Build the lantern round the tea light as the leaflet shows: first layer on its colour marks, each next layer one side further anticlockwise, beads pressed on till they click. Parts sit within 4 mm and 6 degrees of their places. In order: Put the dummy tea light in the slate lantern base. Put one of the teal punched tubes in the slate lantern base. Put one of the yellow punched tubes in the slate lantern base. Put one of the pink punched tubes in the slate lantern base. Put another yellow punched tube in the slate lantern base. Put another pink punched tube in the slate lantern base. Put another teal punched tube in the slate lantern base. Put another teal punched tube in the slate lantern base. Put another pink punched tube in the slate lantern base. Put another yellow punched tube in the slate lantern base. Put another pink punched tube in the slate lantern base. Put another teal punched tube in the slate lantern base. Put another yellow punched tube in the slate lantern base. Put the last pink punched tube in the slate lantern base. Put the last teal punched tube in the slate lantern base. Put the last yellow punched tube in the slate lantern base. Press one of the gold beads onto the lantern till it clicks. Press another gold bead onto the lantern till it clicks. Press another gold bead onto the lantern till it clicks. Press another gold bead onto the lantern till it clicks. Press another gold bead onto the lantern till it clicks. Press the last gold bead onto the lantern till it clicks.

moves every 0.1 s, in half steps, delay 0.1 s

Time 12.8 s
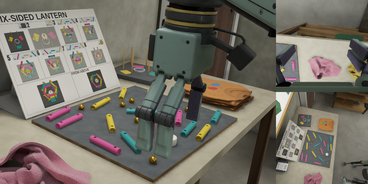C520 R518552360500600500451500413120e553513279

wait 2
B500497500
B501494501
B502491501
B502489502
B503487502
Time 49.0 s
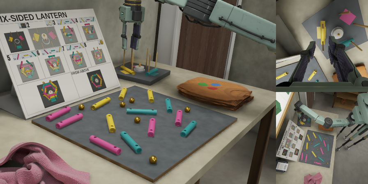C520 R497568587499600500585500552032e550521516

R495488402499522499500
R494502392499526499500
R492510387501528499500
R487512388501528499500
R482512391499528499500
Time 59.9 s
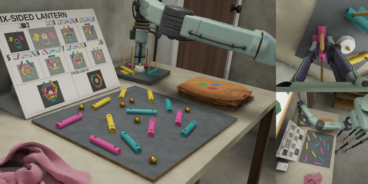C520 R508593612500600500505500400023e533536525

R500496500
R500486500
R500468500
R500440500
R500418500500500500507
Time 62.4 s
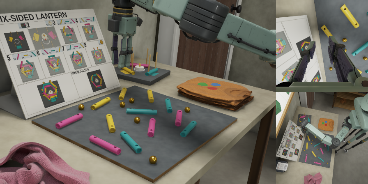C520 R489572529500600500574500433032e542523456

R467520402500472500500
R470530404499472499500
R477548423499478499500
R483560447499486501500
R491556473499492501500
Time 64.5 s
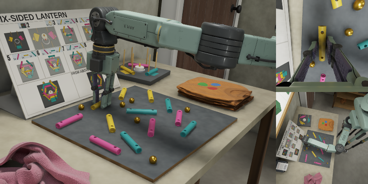C520 R479596500500600500590500457021e548535442

hold
hold
hold
R500500500500500500496
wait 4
R500486500
R500470500
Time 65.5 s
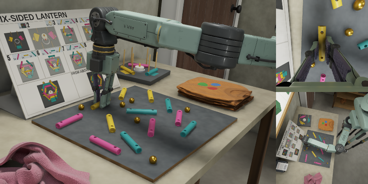C520 R479596500500600500590500457016e548535442

R503442506500502500500
R505424517500506500500
R513418540500514500500
R522430561500522500500
R529450580500530500500
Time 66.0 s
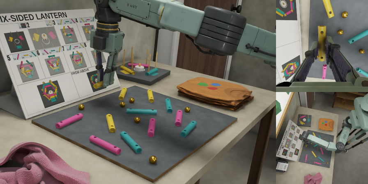C520 R481578506499600500587501450016e548528444

R534470591500534500500
R536482599500536500500
R534486597501536499500
R534486597501536499500
R537488600500538500500
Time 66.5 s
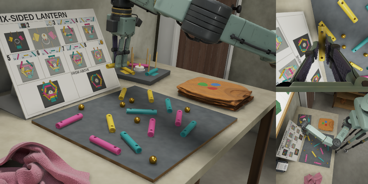C520 R491571531500600500567500425016e542523456

R537488597500536500500
R536488599500536500500
R534488597500536500500
R536488599501536499500
R536488599501536499500
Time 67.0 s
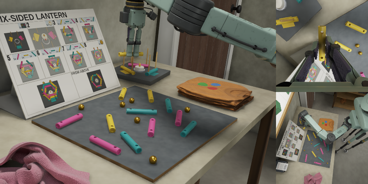C520 R500568558500600499538499407016e535522474

R536490596500536500500
R534498591501534501500
R530506581501530501500
R518514554500520500500
R509520527500510500500
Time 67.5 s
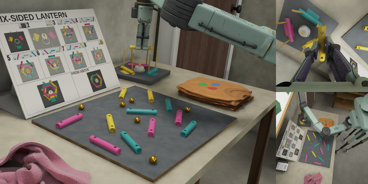C520 R509567581500600499508499400016e531522494

R503514509
R501506501
R500500500
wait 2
R500504500
R500510500
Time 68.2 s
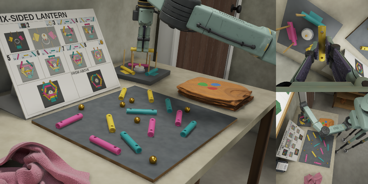C520 R509570583500600500506500400016e531523497

R500516500
R500518500
R500524500
R500530500
R500540500
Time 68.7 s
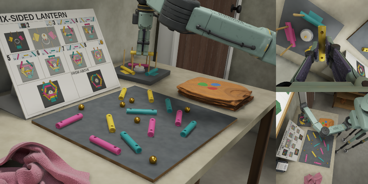C520 R509574583500600500506500400016e530525497

R500550500
R500556500
R500554500
R501536501
R500520500
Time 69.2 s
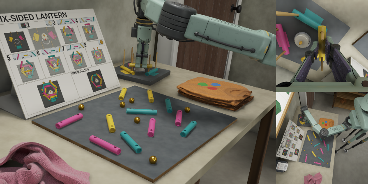C520 R509587584500600500506500400016e529531496

hold
hold
hold
R500500500501502499510
R500500500501502499509
R500500500500500500500
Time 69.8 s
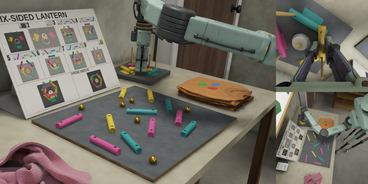C520 R509589583500600500505500400017e529533495

hold
R500492500
R500478500
R500450500
R500422500
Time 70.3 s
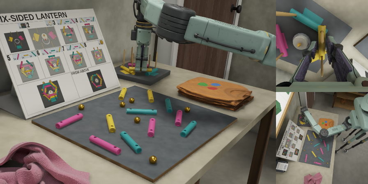C520 R509587583500600500505500400025e529532495

R499412496500498500507
R496418490
R485440467500492500500
R473462434500484500500
R463484408500480500500
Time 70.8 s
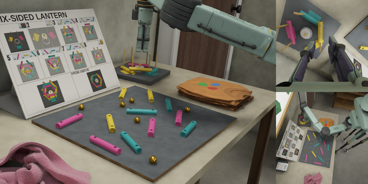C520 R509569582500600500507500400032e531522494

R459500398500478500500
R459508396500476500500
R457510394499474499500
R459510396499474499500
R459510396499476499500
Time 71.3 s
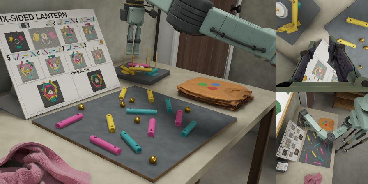C520 R498566554500600501529501404032e535522473

R456510393500476500500
R456510393500476500500
R457512394499474501500
R459510396497474500500
R457510394499476499500
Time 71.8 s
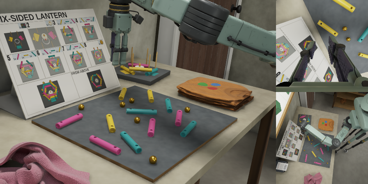C520 R487569526500600501550501413032e542525455

R457510397500476500500
R457512394499476501500
R457510394499476501500
R457510394500476500500
R456510393500474500500
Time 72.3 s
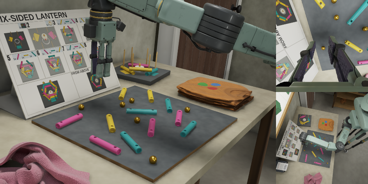C520 R475572498500600500568500427032e547527445

R459514398499476501500
R460520400499476501500
R464536410499478501500
R471556429499484501500
R481562454499490501500
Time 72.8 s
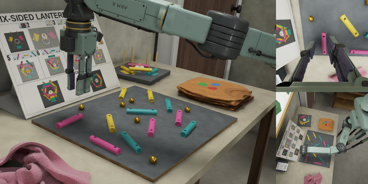C520 R465577470500600501583500444032e549530442

R492550483
R497532497
R499516501
hold
hold
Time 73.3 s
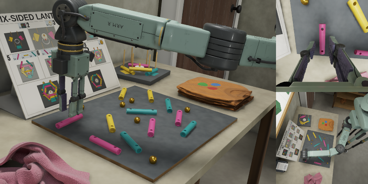C520 R462588464500600500585500448032e549536440

hold
R501516501
R503532503500500500491
R501538501
R500530500
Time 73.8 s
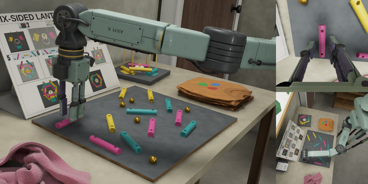C520 R462592465500600500585501448032e549537440

R501516499
hold
hold
R499500501
R499500501500500500486
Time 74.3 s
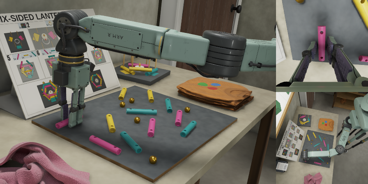C520 R463596464500600500585500448024e549539439

hold
hold
hold
hold
R500486500500500500496
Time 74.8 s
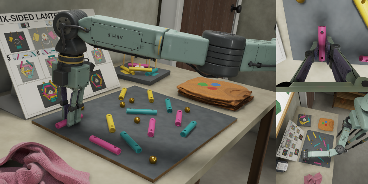C520 R462596465500600500585500448016e549539439

R501466501
R504436510
R509416521
R520418547499498499500
R529434571
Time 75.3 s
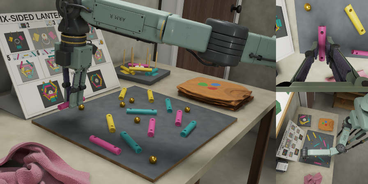C520 R463584467499600500585501448016e550533441

R537458592501498499500
R543476600501498499500
R544488604
R544490607
R543492606501498499500
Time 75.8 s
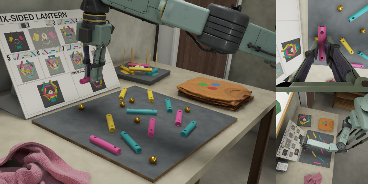C520 R473573490500600500586500449016e549527443

R538492601
R538492604501498499500
R538492604
R538492604500498500500
R537490608
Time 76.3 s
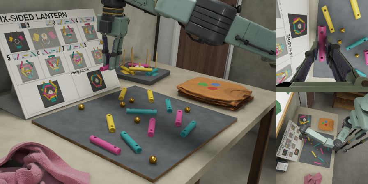C520 R485571521500600500587500451016e544524452

R533490607501498501500
R531492605
R530492607501498499500
R527492610
R521492612500498500500
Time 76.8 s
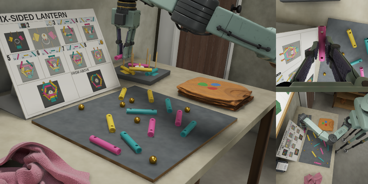C520 R493568550501600500588500452016e537520469

R516492609
R510492609501498501500
R503494613
R499494612501498501500
R500494613
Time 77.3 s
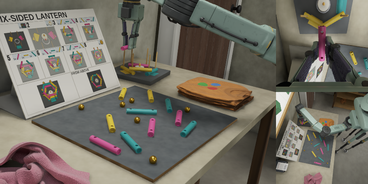C520 R496566580501600500589499454016e532519495

R499500609501498501500
R499510598
R497520566
R498524532
R497516511
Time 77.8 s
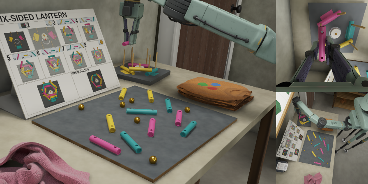C520 R496568603500600500589500455016e535522523

hold
hold
hold
R500504500
R500510500
R500516500
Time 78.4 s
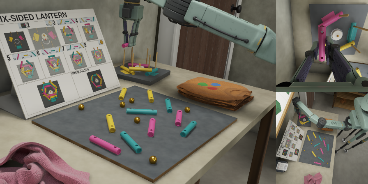C520 R496570604500600500589500455016e535523524

R500520500
R500524500
R500530500
R500540500
R500550500
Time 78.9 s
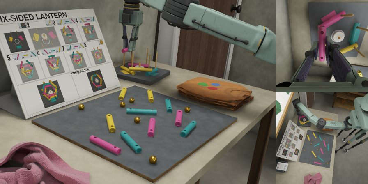C520 R496576604500600500589500455016e534526523

R500556500
R500554500
R500538500
R500520500
hold
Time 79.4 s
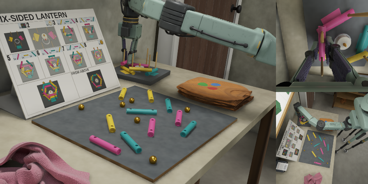C520 R496588604500600500589500455016e532532522

hold
hold
R500500500500500500510
R500500500500500500509
hold
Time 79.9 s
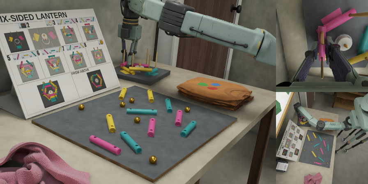C520 R496589604500600500589500455018e532532521

hold
hold
hold
R500492500
R500478500
R500452500
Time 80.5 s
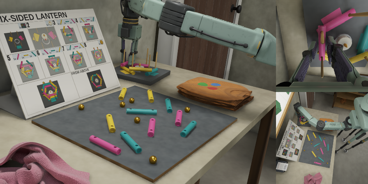C520 R496588604500600500589500455025e532532521

R500422500
R502410496500500500507
R504416490500498500500
R514440468500494500500
R523466434499490501500
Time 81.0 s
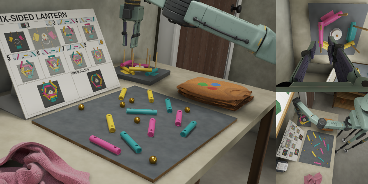C520 R497568603500600501590500456032e534523522

R531486410499488499500
R537500399499486499500
R540510394499484499500
R541512392500484497500
R540514391500484497500e517488382
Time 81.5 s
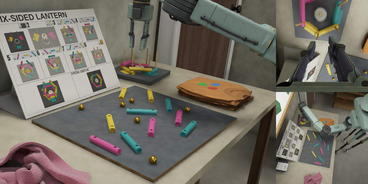C520 R505566581499600500594501466032e533518496

R540514394499486499500
R541514392499484499500
R542514391500484497500
R540514391500484497500
R540514394499484499500
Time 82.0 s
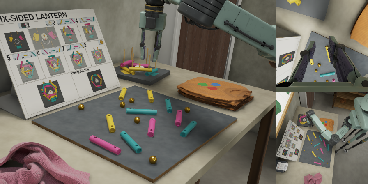C520 R516570550499600501598501481032e540516465

R541514392499484499500
R541512392499484499500
R540516394500486497500
R538524395500486497500
R534540408499486499500
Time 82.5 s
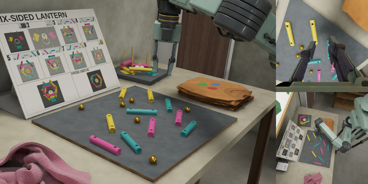C520 R527574521499600501600501494032e557517439

R527558427499488499500
R518564452
R509554478
R502532496
R500512500
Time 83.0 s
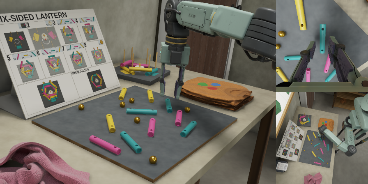C520 R532587507500600500600500501032e570525425

R500502500
hold
hold
R501516499
R503532497500502500491
R501536499
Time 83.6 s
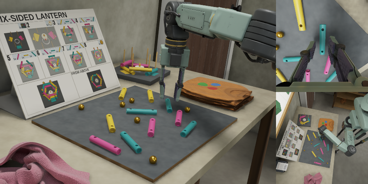C520 R532589507500600500600500501032e569526425

R501532501
R501518501
R500506500
hold
R500500500500500500490
hold
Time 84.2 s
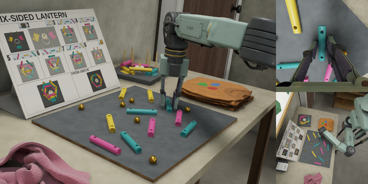C520 R533596507500600500600500500023e568529425

hold
hold
hold
hold
R500500500500500500495
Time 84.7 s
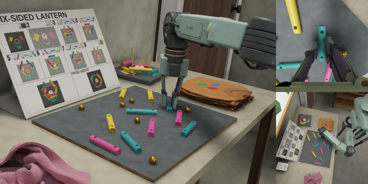C520 R533596507500600500600500500016e568529425

hold
hold
R500484500
R501464501
R498436510500498500500
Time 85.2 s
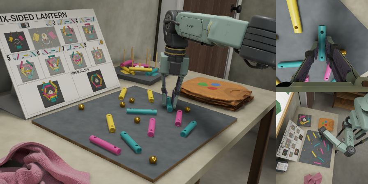C520 R533594507500600500600500500016e569528425

R498416524500496500500
R493416554500492500500
R491432580500486500500
R487456600500482500500e426474579
R487474609500482500500e417498587
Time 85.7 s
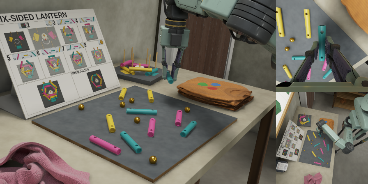C520 R531575521500600500600500508016e563517433

R487486611500482500500e424494594
R487488611501482501500e431500596
R487488614501480501500e435510600
R486490616503480500500e446502606
R486490616501480501500e460488606
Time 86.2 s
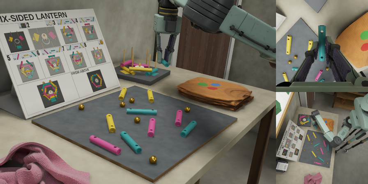C520 R527571550500600499597500526016e543517459

R487486614501480501500
R486488613501482501500
R486488610501482501500
R486488610501482501500
R486490610501482501500
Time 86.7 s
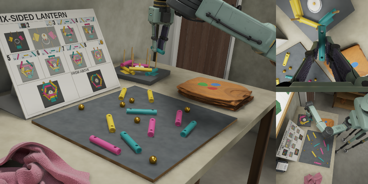C520 R524567578501600499591500541016e535514489

R486496607501482501500
R486504599501482501500
R491516566501488501500
R493522534503494503500
R495516513
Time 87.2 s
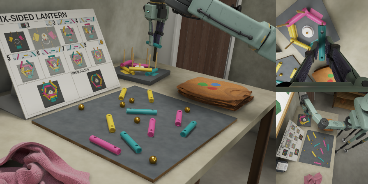C520 R521568605501600499584500555016e536515515

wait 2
R499500499
hold
R499506499
R500510500
R500516500
